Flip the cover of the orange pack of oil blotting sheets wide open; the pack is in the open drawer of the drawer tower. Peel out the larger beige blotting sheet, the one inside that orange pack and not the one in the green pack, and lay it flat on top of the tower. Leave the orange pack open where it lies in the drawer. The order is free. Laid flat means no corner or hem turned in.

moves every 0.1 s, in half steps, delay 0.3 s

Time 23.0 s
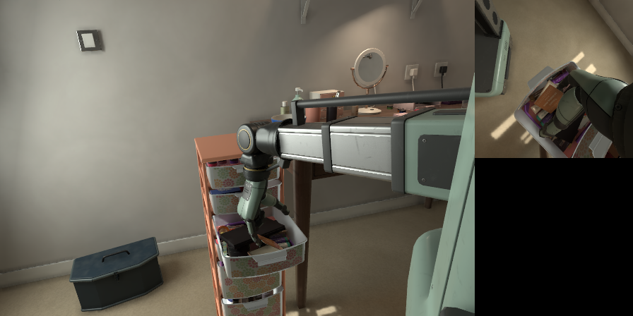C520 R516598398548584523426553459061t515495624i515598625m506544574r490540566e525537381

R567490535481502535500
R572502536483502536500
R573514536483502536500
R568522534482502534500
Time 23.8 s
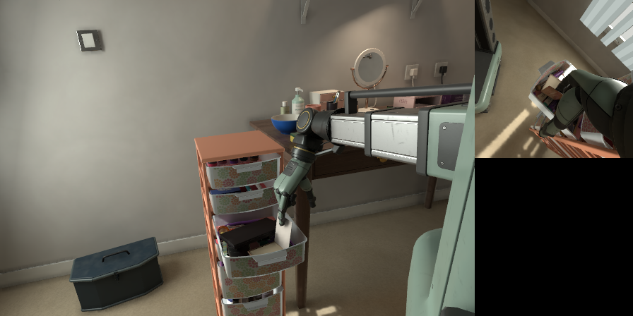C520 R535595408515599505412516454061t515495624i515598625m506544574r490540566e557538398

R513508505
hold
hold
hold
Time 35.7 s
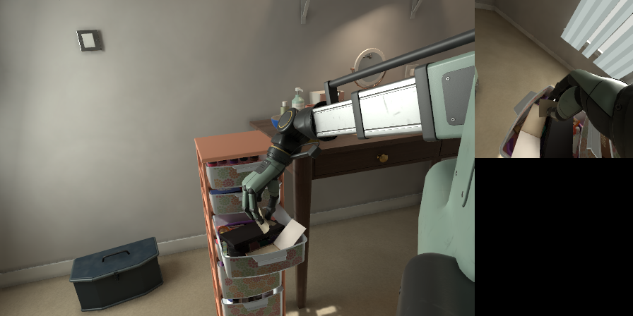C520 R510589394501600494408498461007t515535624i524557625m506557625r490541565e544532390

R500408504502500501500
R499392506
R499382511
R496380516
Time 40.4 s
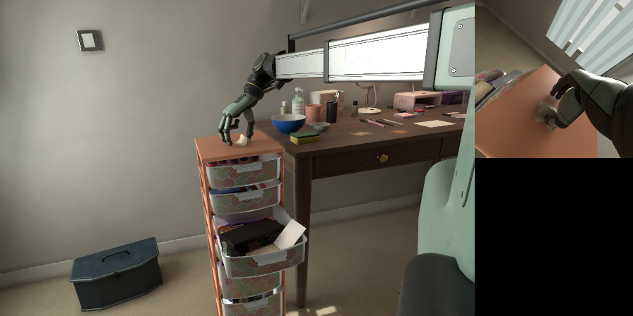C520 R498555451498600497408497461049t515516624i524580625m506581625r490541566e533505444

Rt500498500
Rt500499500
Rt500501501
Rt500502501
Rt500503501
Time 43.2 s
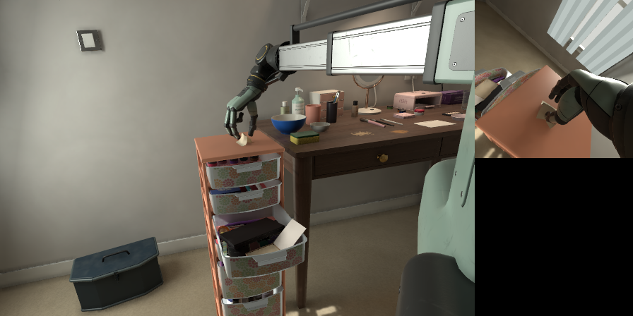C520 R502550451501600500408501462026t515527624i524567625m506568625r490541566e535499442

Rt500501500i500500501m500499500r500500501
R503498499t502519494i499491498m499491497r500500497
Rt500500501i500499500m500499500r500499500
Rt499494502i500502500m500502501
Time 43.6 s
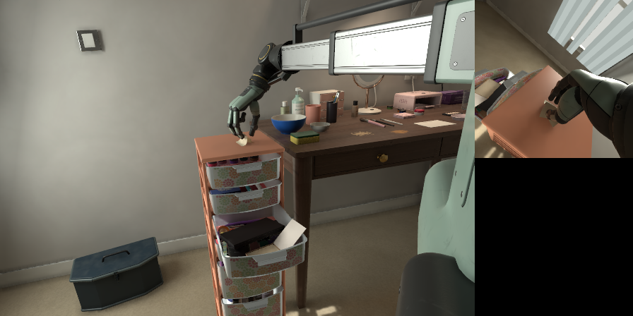C520 R504550450501600500408501462020t515529624i524564625m506565625r490541566e536499441

Rm500505502r500500502
Rm500502501
hold
hold
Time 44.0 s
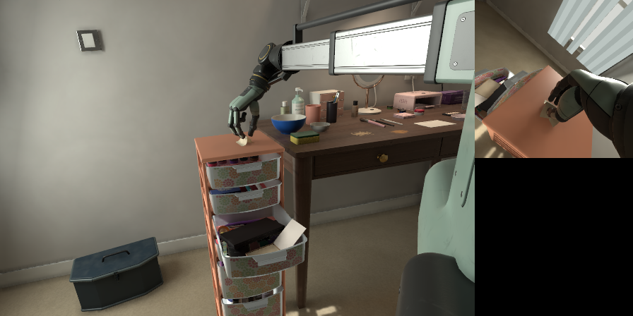C520 R504550450501600500408501462016t515532624i523563625m506563624r490540566e537499441

R502508501
R503518499
R503524499
R503522499
R502518501
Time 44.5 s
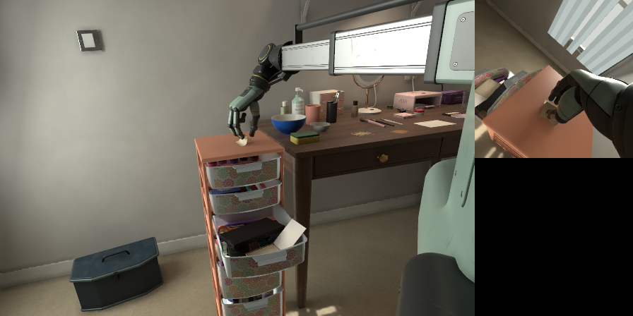C520 R504551450501600500408501462019t515530624i523564625m506564625r490540566e537499441

R502514501
R502510501
hold
hold
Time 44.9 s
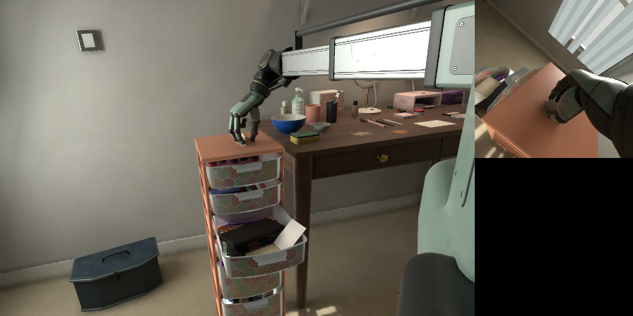C520 R504555450501600500408501462020t515530624i523564625m506564625r490540566e537503441

Rt500495500i501504500m500505500
Rt500491500i501509500m500509500
Rt500488500i501512501m500512500
Rt501488501i500511501m500510501
Rt501491500i500509501m500507501
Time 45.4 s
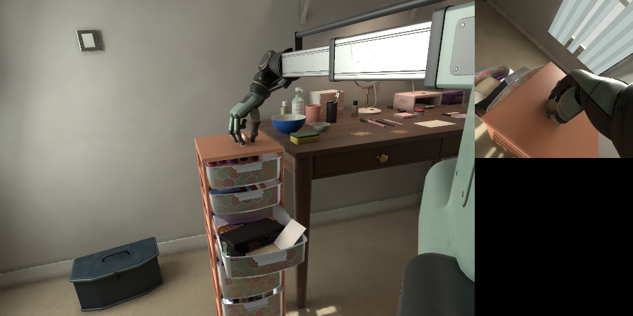C520 R504555450501600500408501462020t515530624i523564625m506564625r490540566e537504441

hold
Rt500501500i500504501
R501504498500500500500t500514499i500496500m500497500r500500498
Rt501526495i499490498m500490498r500500497
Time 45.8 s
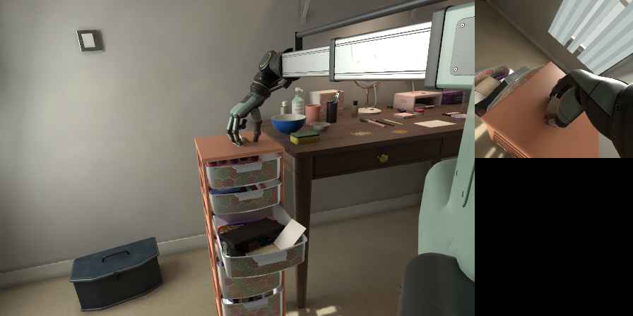C520 R504555450501600500408501462042t515517624i524573625m506575625r490540566e537504441

Rt503535489i499483496m500484495r500500497
Rt499493501i500501501m500500501r500500501
Ri501508503
Ri501514503
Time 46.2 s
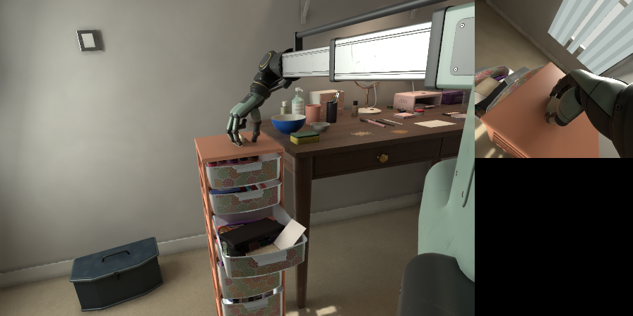C520 R504556450500600500408500462029t516528623i523571625m506572624r490540565e537504441

Ri501512502m500505502r500500501
Rt500496501i501510501
Ri501509501m500503501
Rm500503501
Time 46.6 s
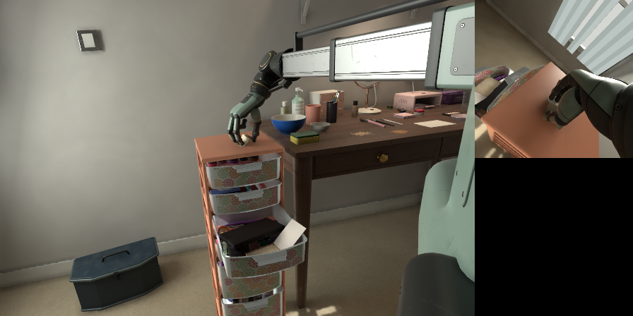C520 R504556450500600500408500462030t515524624i523568625m506570625r490540565e537504441

Ri501505501
hold
Rt501496500i501507500m500505500
Rt501492500i501511500m500509500
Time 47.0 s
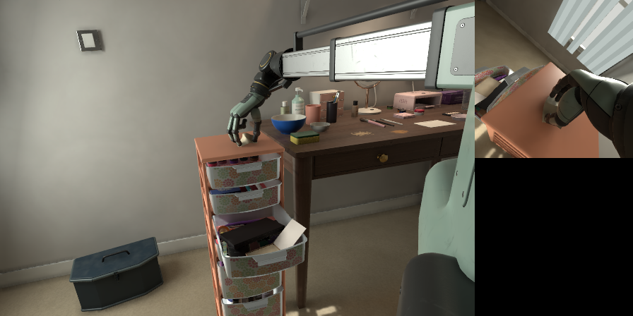C520 R504555450500600500408500462038t515521624i523575625m506573625r490540566e537504441

Rt501489500i501513500m500512500
Rt500489500i501512500m500510500
Rt500491499
hold
Rt499492500
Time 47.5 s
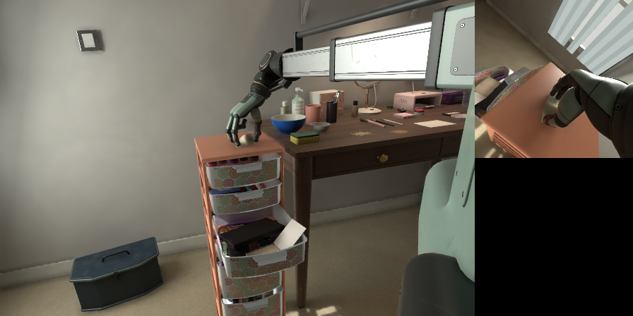C520 R504555450500600500408500462050t516516624i524580626m506580625r490540566e537504441

Rt499500501i500502500m500501501
Rt499506500i499498500m500498500r500500499
Rt500511499i499495499m500495499r500500497
Rt500511499i499494500m500494500
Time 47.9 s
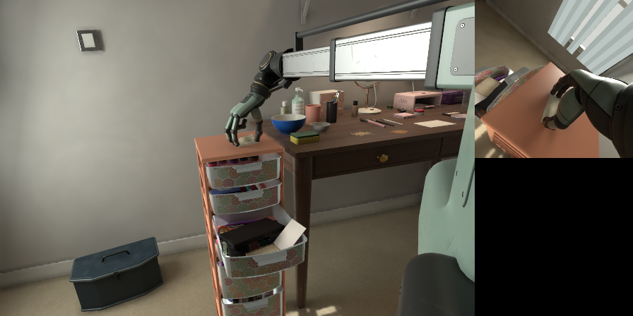C520 R504555450500600500408500462055t516514624i524583626m506584625r490540566e537504441

Rt500506500r500500497
Rr500500497
Rt500499500i500495500m500498500
Rr500501498
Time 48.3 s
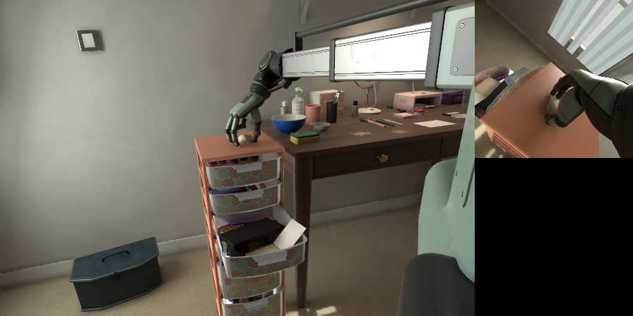C520 R504556450500600500408500462043t515522623i524581625m506580624r490540563e537504441

Rt500498500i500496500
R504504502t500498501i500497500r500501501
R502504501t500498501m500500501r500500502
R498504499r500499503
R495504497
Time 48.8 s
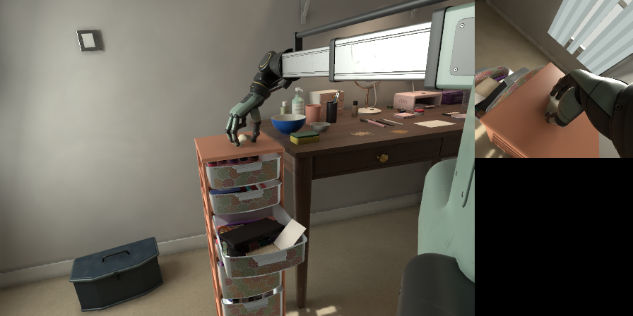C520 R504555450500600500408500462040t515523624i524579625m506577625r490541560e537504441

R491504495
R489504494i500498500m500501500r500500501
R489504494t500501500r500500501
R493504496
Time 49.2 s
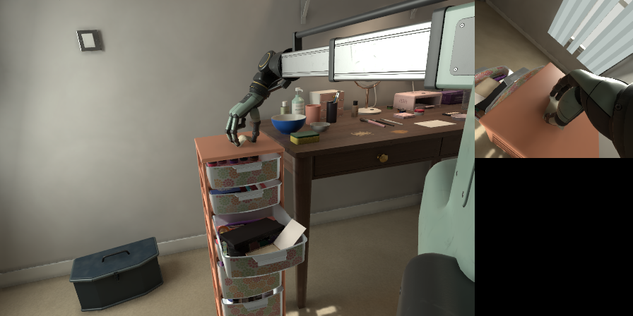C520 R503555450500600500408500462040t515521624i524577625m506576625r490541563e536504441

Rm500501500r500500501
hold
hold
hold
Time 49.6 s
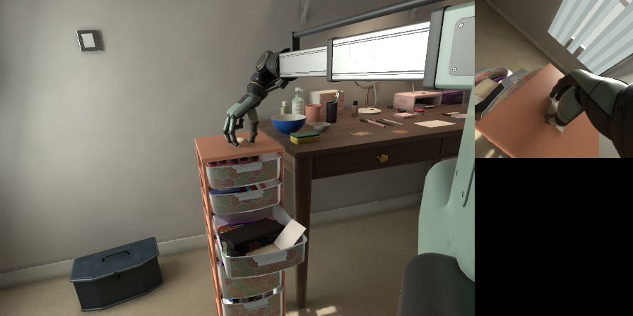C520 R501555449501600500408501462040t515520625i524574625m506576625r490540564e534504440

R500502500t500497500i500504500m500503500r500500501
Rt500492500i500508500m500506500
Rt500490500i500509500m500507500r500500501
Rt500491500i500508501m500506501r500500501
Rt500493500i500506501m500505501
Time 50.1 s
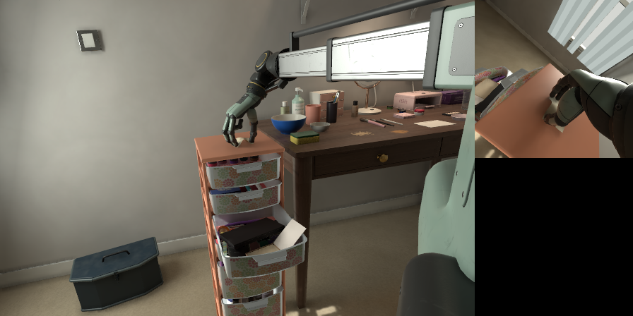C520 R501555449501600500408501462042t515520625i524575625m506577625r490540565e534504440

Rt500496500i500505500
Rt500499500
Rt500501500
Rt500502500i500501500
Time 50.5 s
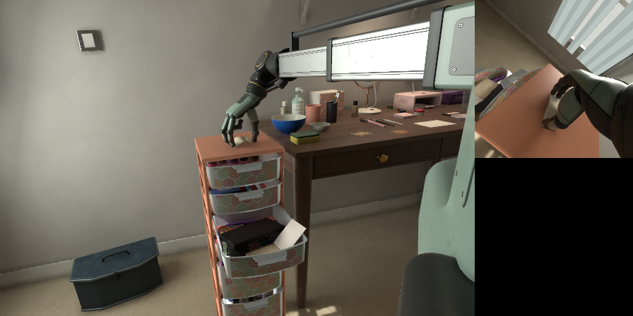C520 R501555449500600500408500462060t515509625i524583626m506584625r490540566e534504440

Ri500499500
Ri500498500
hold
Rt500502500m500500501
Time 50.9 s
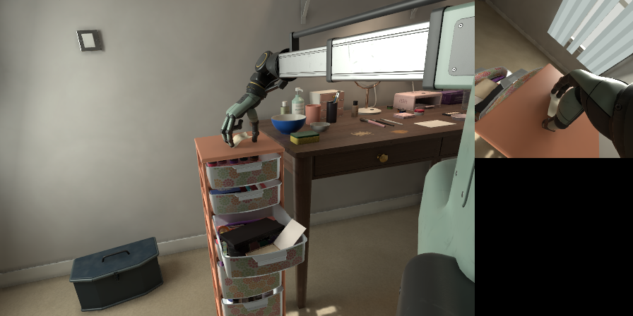C520 R501555449500600500408500462061t515510625i524586625m506584625r490540566e534504440

Rt500507500i500497500m500497500r500500498
Rt500509499i500496500m500495500r500500497
R503502499t500506500
Rt500503500i500497500r500500497
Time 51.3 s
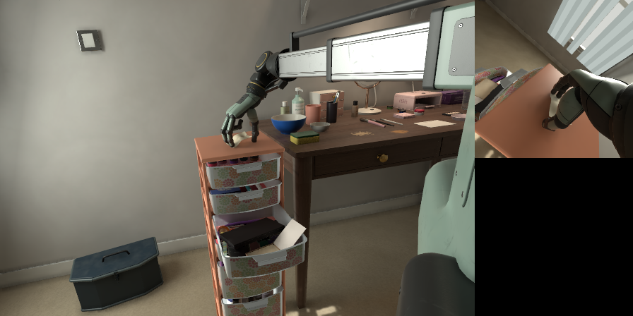C520 R501555449500600500408500462058t515511625i524585625m506583625r490540566e534504440

Rt500498500i500499500
Ri500499500r500500499
Ri500499500m500499500r500500501
R503496499r500500502
R503488499r500500502
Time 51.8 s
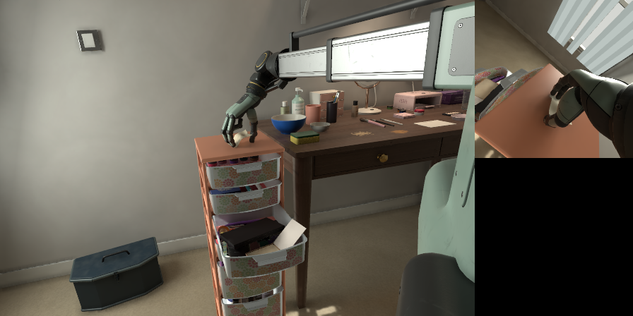C520 R501555449500600500408500462048t515517624i524581625m506579625r490540562e534504440

R504476502r500500502
R503464506
R501458512t500496500i500501500m500503500r500500502
R497460514t500495500i500503500m500505500
R498470512t500495500
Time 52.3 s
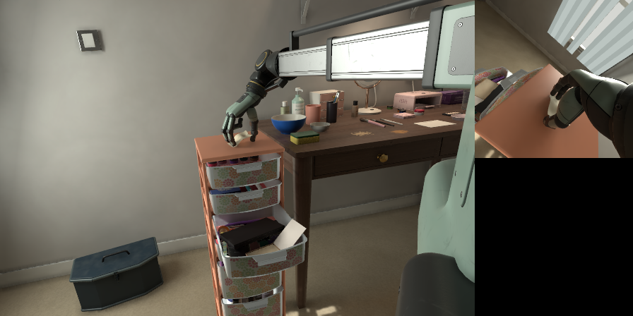C520 R501554449501600500408501462049t515516624i524580625m506578625r490540564e534502440

hold
R501492503i500501500
hold
hold
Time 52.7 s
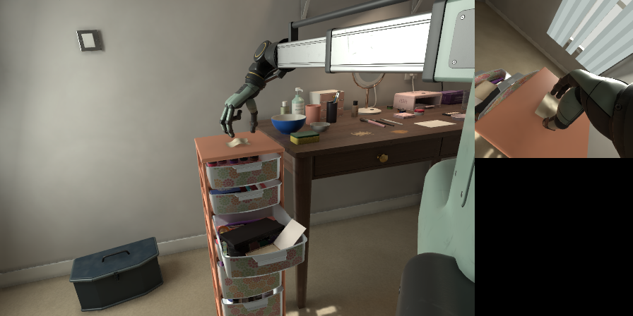C520 R501548451501600500408501462056t515511624i524582625m506583625r490540566e534497442

R501500503500504500500t500502500i500499500m500499500
R500502504500508500500t500506500i500495500m500496500
R501504507500510500500t500509500i500492500m500492500
R501504507500510500500t500511500i500490500m500490500
R501504507500510500500t500511500i500489500m500489500
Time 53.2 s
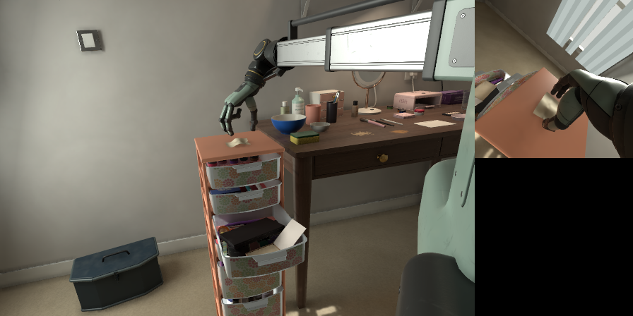C520 R500547452501600500407501462058t515510624i524583625m506583625r490540566e534496442

R501506507499510502500t500510500i500489500m500489500
R500506509501510503500t500509500i500490500m500489500
R500508509502510501500t500502500i500495500m500496500
R499508506500510500500t500503500i500496500m500496500
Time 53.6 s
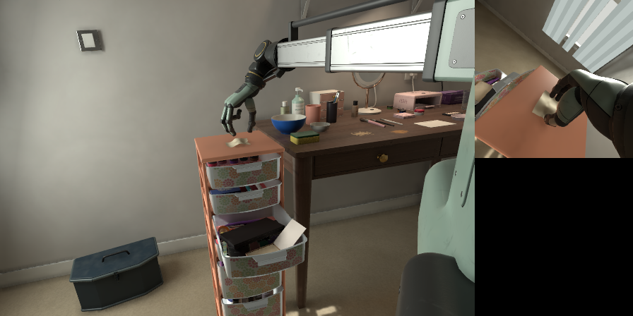C520 R500548453501600500405501468036t515522624i524572625m506572625r490540566e534497442

R500508504500510500500t500499500i500499500m500499500
R500506504t501508498i499496499m500496499r500500499
R500506504t500501500i500499500m500499500r500500501
R501506503t500501500r500500501
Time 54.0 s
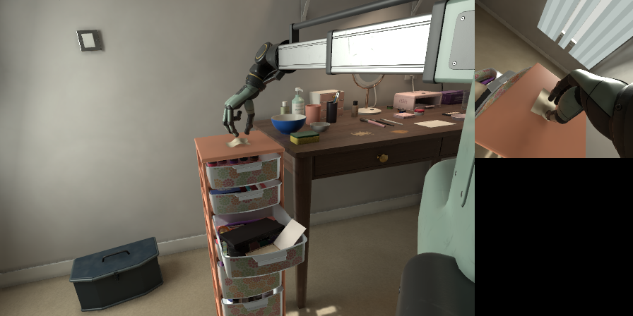C520 R500550454500600500404500473020t515528624i524563625m506563625r490540566e534499442

R502508501t500508498i500496499m500496499r500500499
R502508501t500499500i500501500m500501500r500500499
R503508499t500499501r500499500
R502510501r500500501
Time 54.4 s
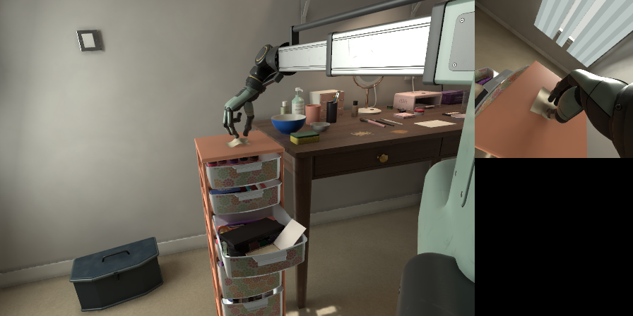C520 R499551455500600500403500476015t515531624i523561625m506561625r490540566e535500442

R503512499
R502514501
R503512499
R500510500
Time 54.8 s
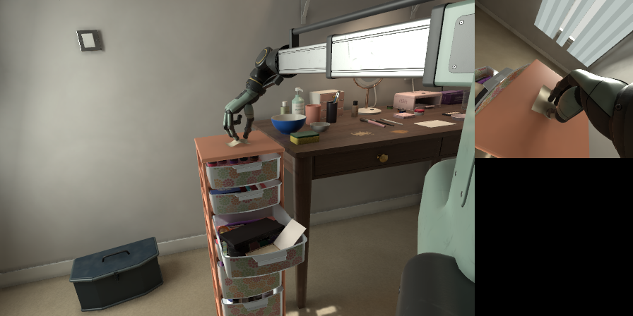C520 R500553455500600500403500476015t515532624i523561625m506562625r490540566e535502442

R501506498
hold
hold
R502504501
